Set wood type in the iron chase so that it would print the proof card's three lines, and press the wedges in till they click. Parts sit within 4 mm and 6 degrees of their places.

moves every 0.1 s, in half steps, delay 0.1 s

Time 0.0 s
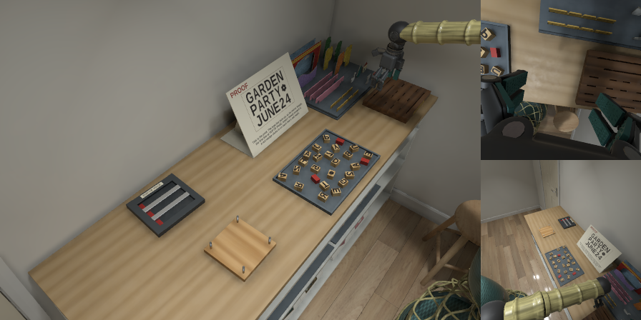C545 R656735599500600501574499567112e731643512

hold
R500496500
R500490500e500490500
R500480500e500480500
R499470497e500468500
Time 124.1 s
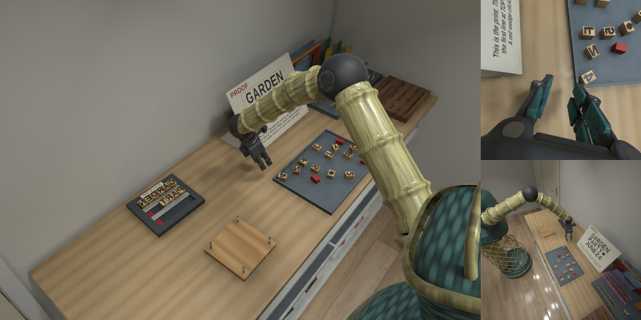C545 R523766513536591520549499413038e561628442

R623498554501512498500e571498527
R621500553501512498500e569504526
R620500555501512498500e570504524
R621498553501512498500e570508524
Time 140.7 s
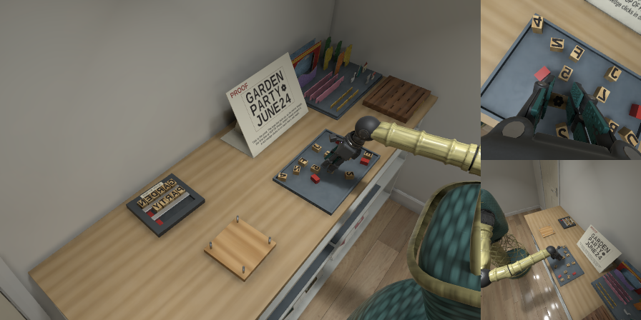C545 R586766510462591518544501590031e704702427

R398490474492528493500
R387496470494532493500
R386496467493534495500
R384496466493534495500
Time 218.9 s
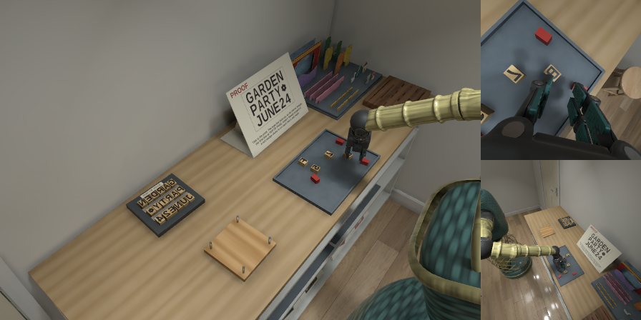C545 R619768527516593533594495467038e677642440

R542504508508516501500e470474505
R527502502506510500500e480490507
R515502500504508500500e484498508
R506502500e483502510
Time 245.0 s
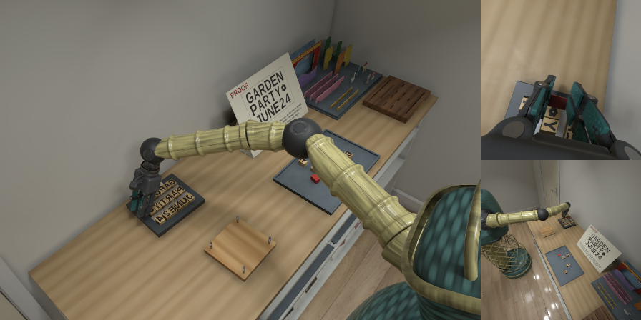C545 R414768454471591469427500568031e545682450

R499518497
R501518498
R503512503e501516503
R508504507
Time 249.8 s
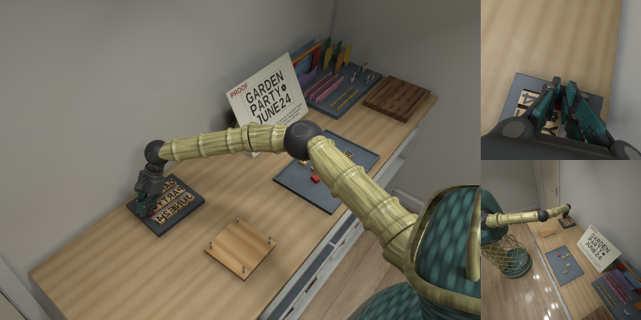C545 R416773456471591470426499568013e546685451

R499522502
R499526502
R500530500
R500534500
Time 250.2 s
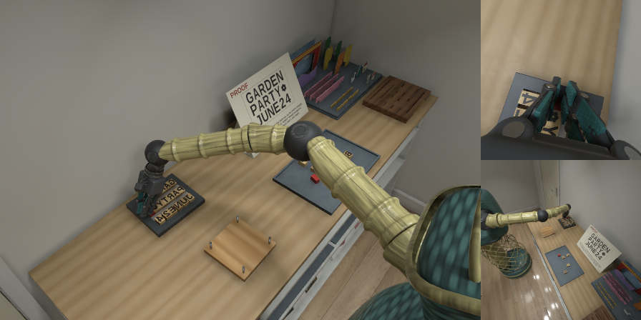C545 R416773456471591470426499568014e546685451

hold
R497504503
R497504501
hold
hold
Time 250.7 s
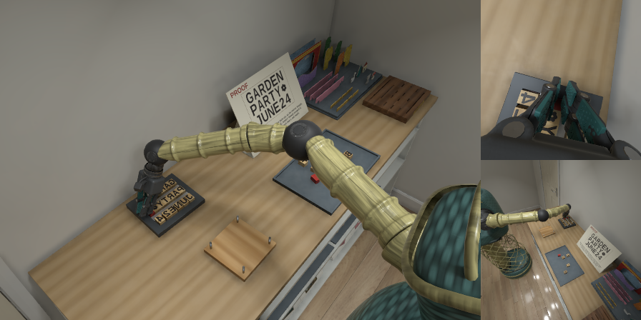C545 R416773457472591470426500568013e545684451

hold
hold
hold
R503498499
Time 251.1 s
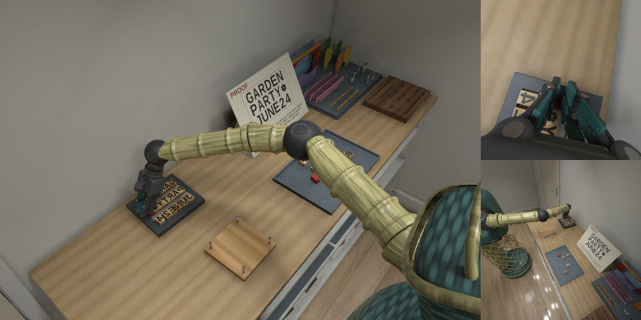C545 R416773457471591470426499567013e546685451

R503490497
R501490498
hold
hold
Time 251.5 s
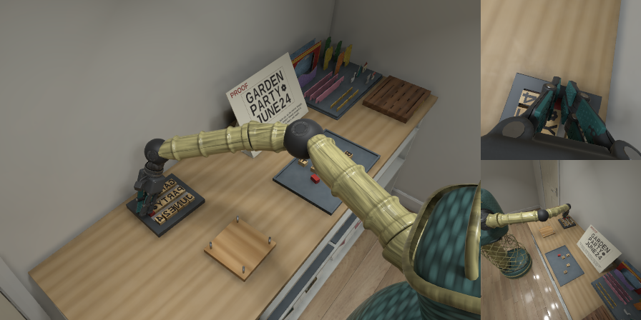C545 R416771456471591470426499568013e546684451

hold
hold
R508494501
R519490506
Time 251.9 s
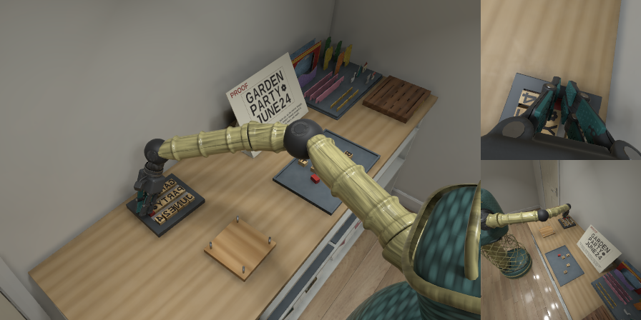C545 R416772456471591469426499568013e546684451

R546484514500502500500
R573480521500504500500
R604478531500506500500e602468546
R623484537500506500525e626472546
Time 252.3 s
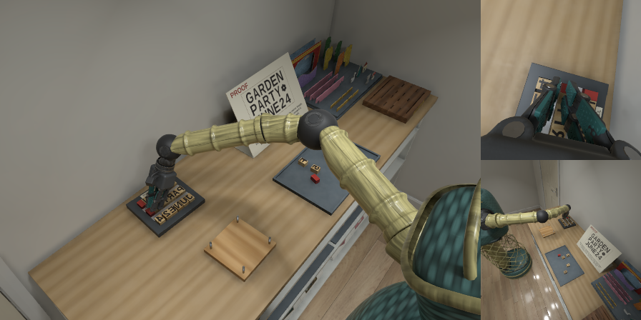C545 R426769459471591470427499569013e556679456

R632490541500506500500e630476542
R635496539499506497500e629480533
R633496539499506497500
R633500539499506497500
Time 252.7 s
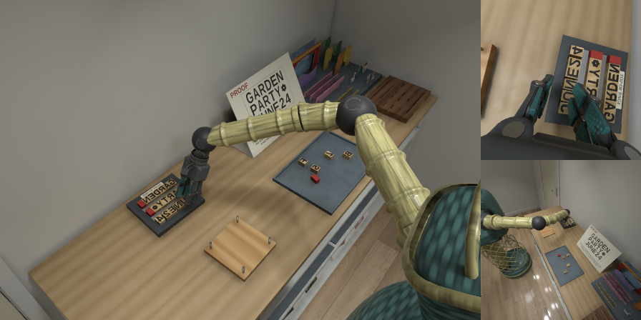C545 R457767468469591472432499573038e583673464

R633498539498506499500e631492512
R635500539498506499500e629500507
R634500541499506497500e627502500
R634500541501508498500
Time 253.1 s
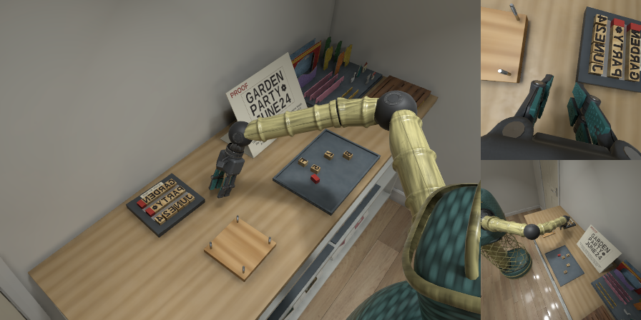C545 R482767475467591473435499576038e611671467

R635500539501508498500
R635500539498506499500
R635498539498506499500e620516475
R635500539499506497500e618522470
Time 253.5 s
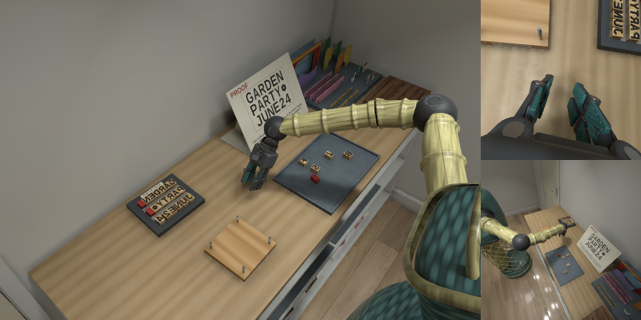C545 R515767485466591475440499580038e638671464

R633500539499506497500e616528465
R631498538499506497500
R625500538501506498500
R616502534500506500500
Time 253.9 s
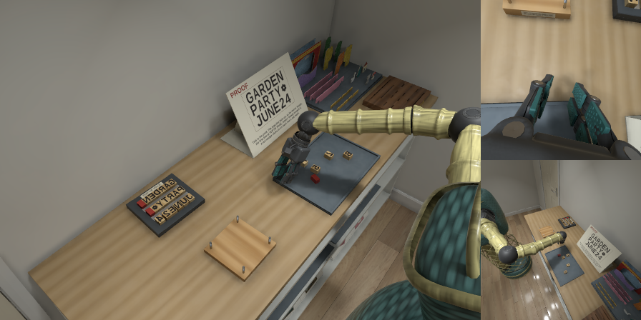C545 R543767493465591477444500583038e664677456

R602506530498506499500
R589510525499504497500
R570512520501504498500
R552510515
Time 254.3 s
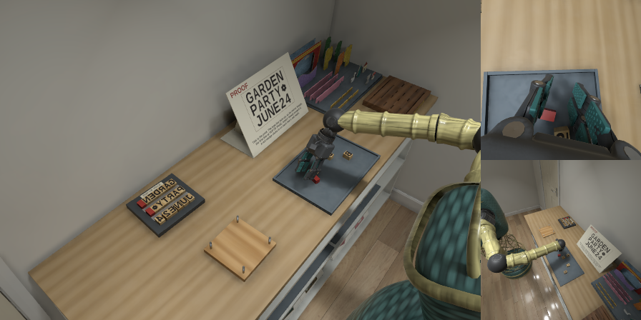C545 R564768500464590478447500585038e680682448

R535506510
R523504507
R510502502
R503500499501502498500
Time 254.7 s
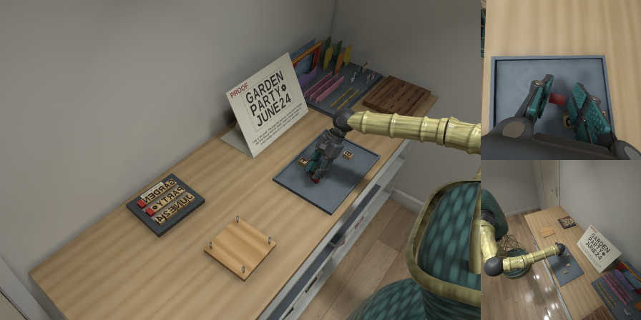C545 R572770502463590478448499585038e685684444

hold
R498498495
hold
hold
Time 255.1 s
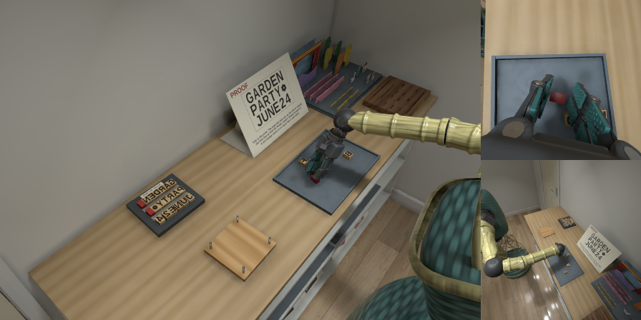C545 R572770502464591479449500586038e686684444

hold
hold
hold
hold
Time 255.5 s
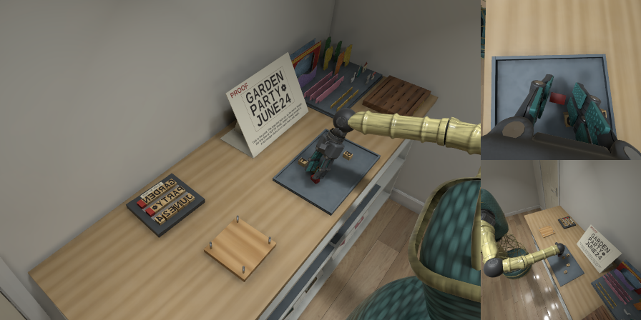C545 R572770502464591479449500586038e686684444

hold
R500502500
hold
R500502500
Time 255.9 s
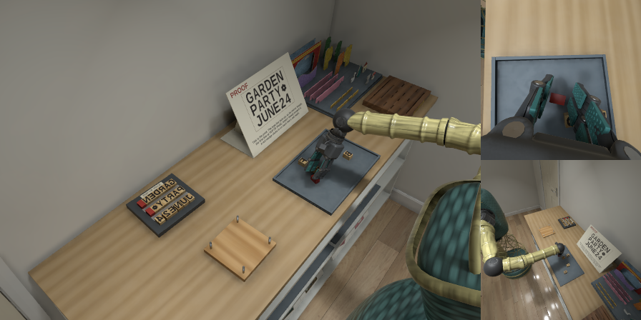C545 R572770502464591479449500586038e686684444

hold
hold
R498512499497496501500
R498524499497492501500
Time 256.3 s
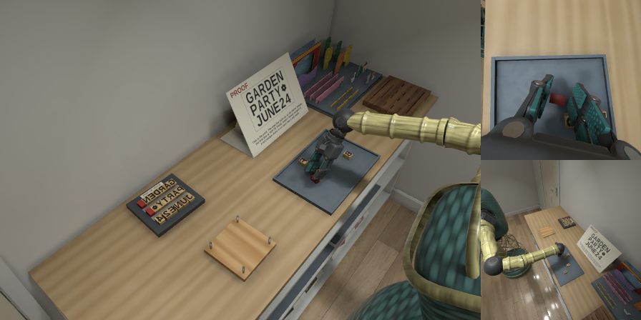C545 R572770502464591479448500586038e685684444

R497526501500492500500
R498522499
R499512497500500500500
R499504497500500500485
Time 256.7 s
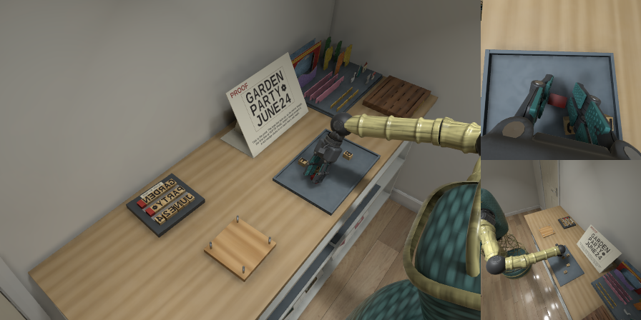C545 R572776502465590476445500583038e683684446

R497500497
R497500497
R497500497
hold
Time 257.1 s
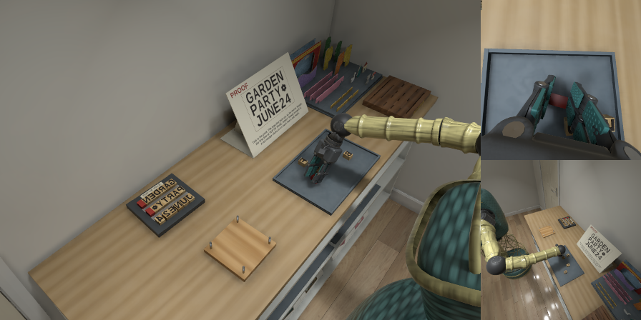C545 R572777502465590476445500583031e682684446

hold
R497490497
R497478497
R499460497
R495450496
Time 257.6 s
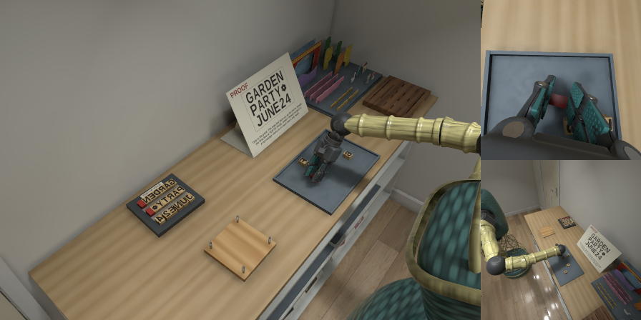C545 R571775502465590476445500583031e683683446

R480452492
R459462484
R427478473500496500500e462488524
R402492460
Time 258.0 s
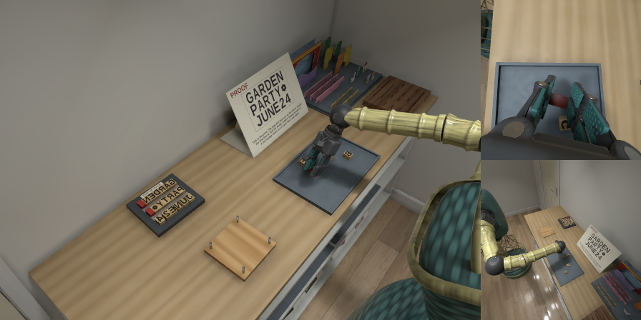C545 R567765500465590476445500583031e683682446

R383498453500496500500
R378496451500494500500
R374498449502494501500
R374498449502494501500e408480536
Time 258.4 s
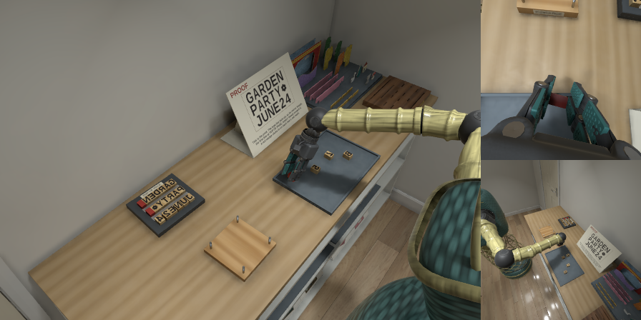C545 R547764493466591475442501581031e667676454

R378500451e405488533
R379502453499496502500e402488529
R380500456499494502500e397486525
R384500457501494503500e392486521
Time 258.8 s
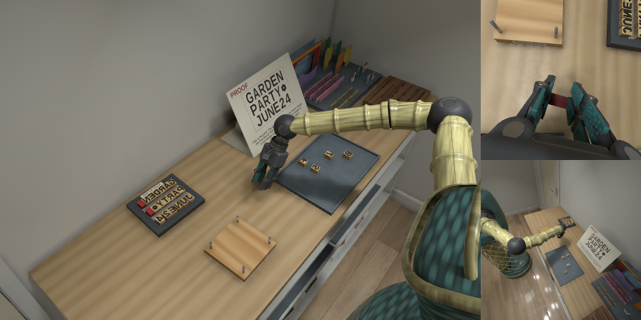C545 R517763480468591474438501579031e645671462

R381502454501496503500e390490516
R378498451501496503500e390494512
R376496450502496501500
R378498451500496500500
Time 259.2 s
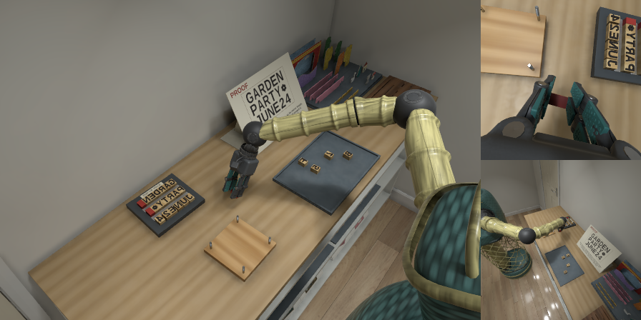C545 R491764471468591472435500576031e621669466

R377498452499496502500e383500496
R377498452501494503500e387508491
R379500453501494503500e388506485
R381498454501496503500e387510480
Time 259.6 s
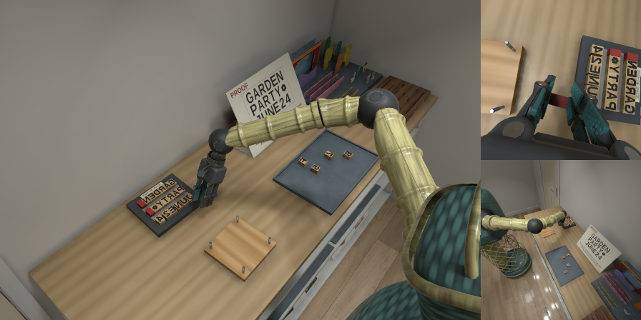C545 R465764460470591471432501573031e595669466

R389500455502496501500e393512476
R395502460502496501500e401514473
R408506465
R420510470499498502500
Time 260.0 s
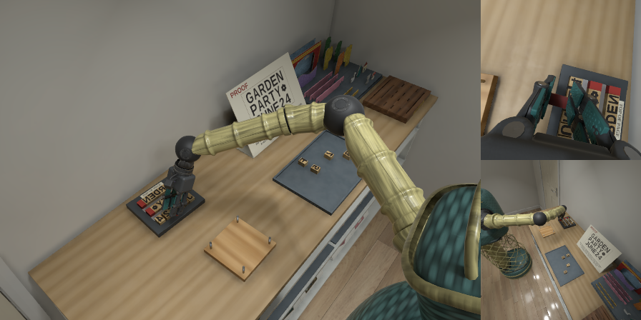C545 R440764451471591470429501570031e571671461

R436512476
R452514481501498503500
R468512489
R479508494
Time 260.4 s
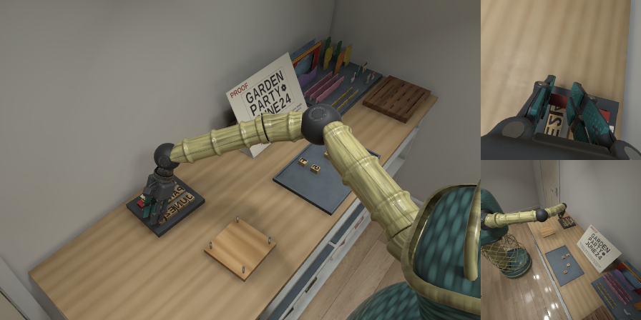C545 R427767445471591469428501569031e556675456

R489504496500500500500
hold
R500500500
R500500500
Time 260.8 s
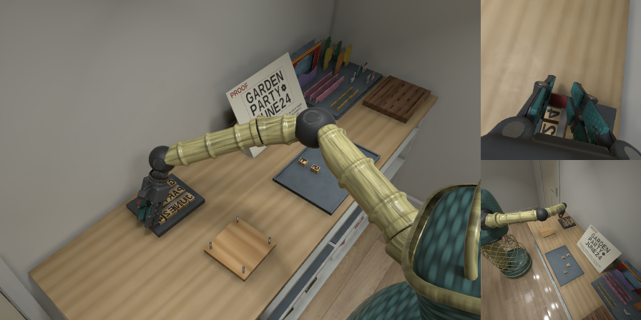C545 R423768444471591469428500569031e553676454

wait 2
R503502503500498500500
R507506505503496499500
R507510505
R504512501
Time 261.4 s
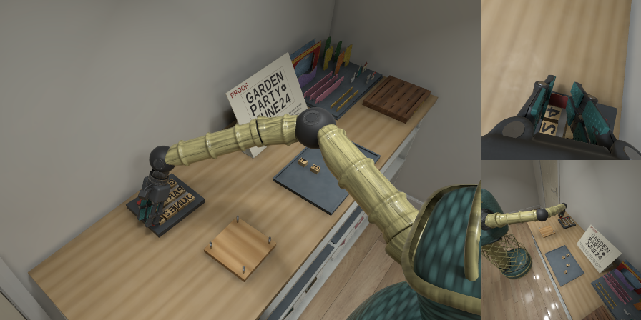C545 R423769445471591469427500568031e553676455

R500514500e499516502
R500516500
R504512506
R509504510
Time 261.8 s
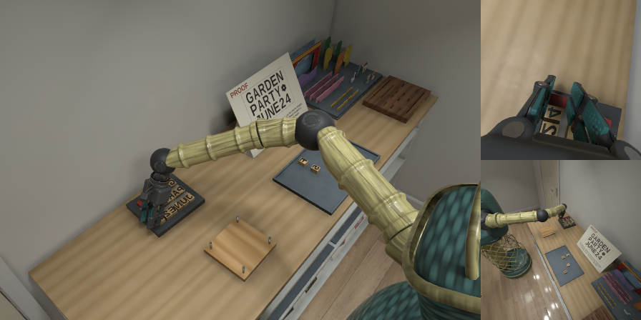C545 R424772445472591470426500568031e553679455

R513500512
R513500512
R511500511
R509502510
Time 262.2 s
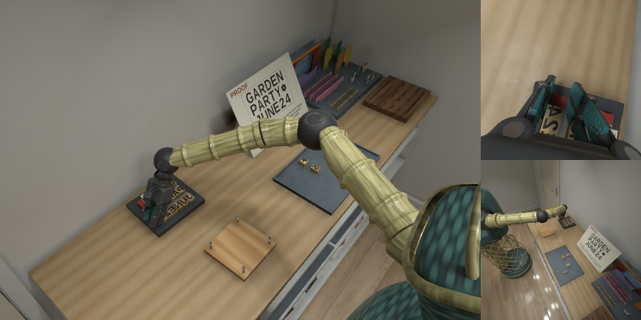C545 R426773447472591470426499568031e555679456

R506504507
R503504503
R502508501
R500510500
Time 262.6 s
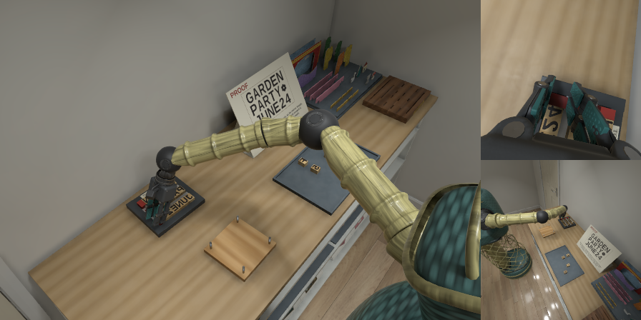C545 R427773449472591470426500568031e557679456

R500512500
R500512500
R500510500
R500512500
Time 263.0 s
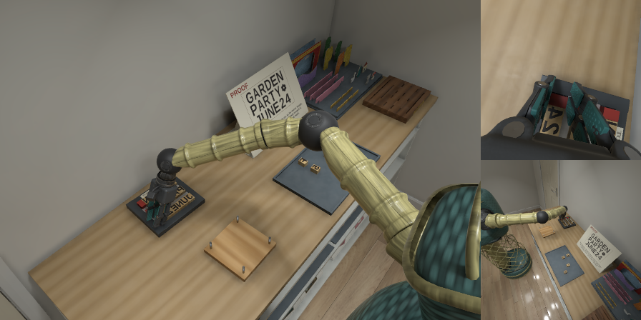C545 R427775449472591470426500568031e556680456

R500514500
hold
R500512500
R500506500
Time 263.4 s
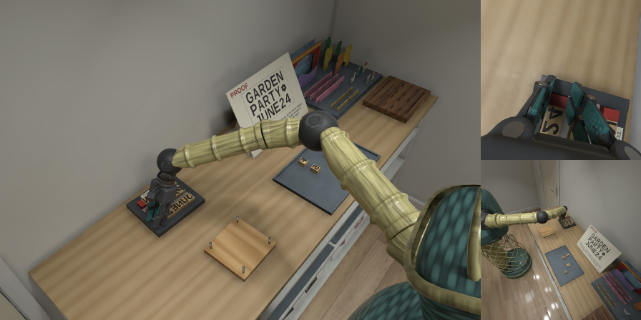C545 R427775449471591470426499568031e556680456

R500504500
R500502500500500500510
R500500500500500500507
hold
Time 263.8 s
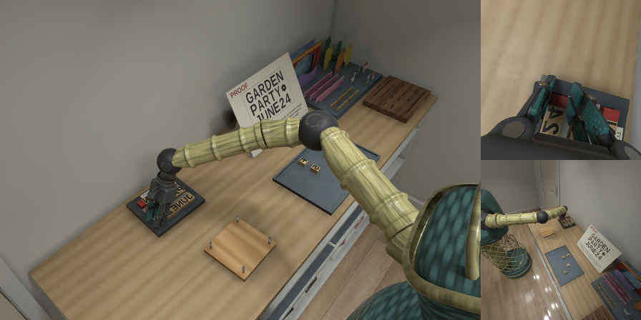C545 R428775449472591470426500568036e556680456

hold
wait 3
R500492500
R498486499
R494482493
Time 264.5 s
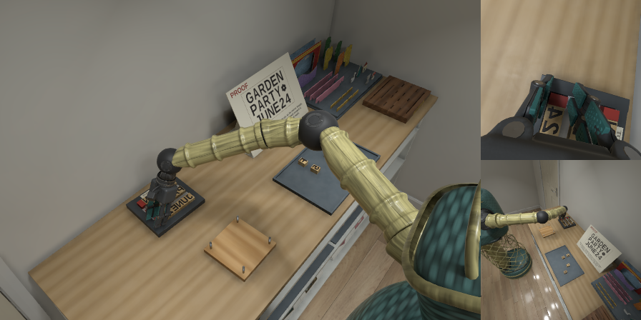C545 R427775449472591470426500568038e556680456

R491486490499500502500
R492492493
hold
R500498500500500500475
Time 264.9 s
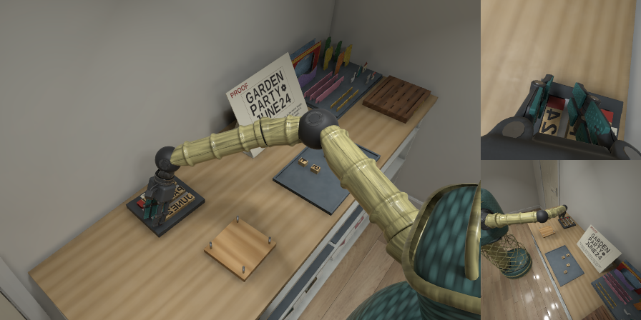C545 R426772448471591469426499568038e556678456

hold
R501500498
hold
hold
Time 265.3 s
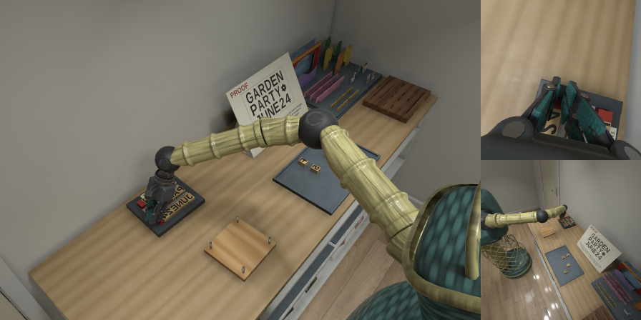C545 R426772448471591469426499568013e556678456

hold
hold
hold
R500498500
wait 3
R501502498e499508502
R501506498e499512502
R500510500501498498500
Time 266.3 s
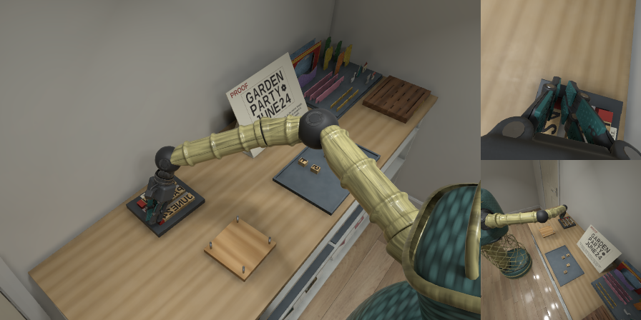C545 R426772448471591469426499568013e556679456

R500512500
R499514497500500500500
R500518500
R500522500
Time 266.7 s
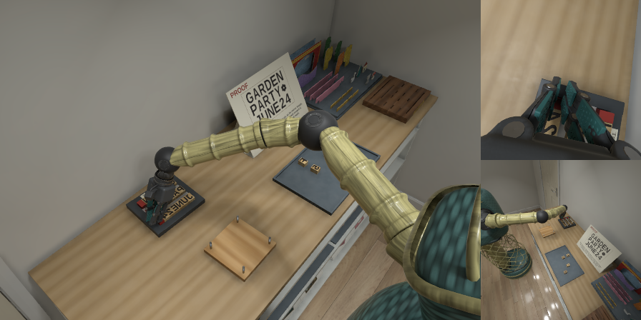C545 R426773448471591469426499567013e556680456

R500524500
R500528500
R500532500
hold
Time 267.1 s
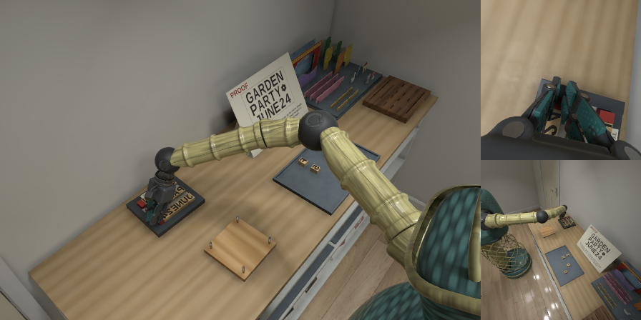C545 R426773448471591470426499567013e555680456

R500528500
R500522500
R500518500
R500512500
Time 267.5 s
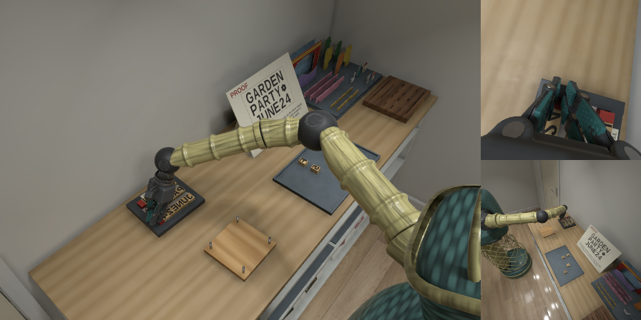C545 R426773448472591470426499567013e555679456

R500508500
R500502500
R500500500
R500498500
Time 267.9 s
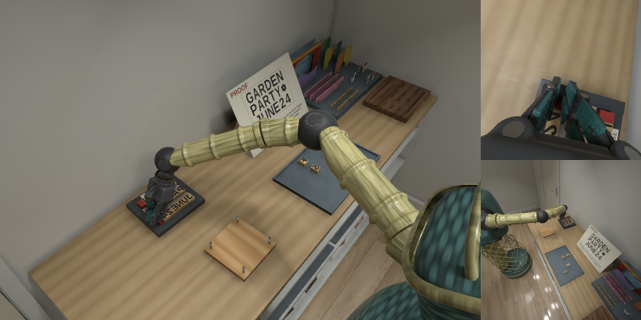C545 R426773448472591469426500567013e556679456

hold
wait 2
R499492497
R501480498500500500540
R501452496503500497540
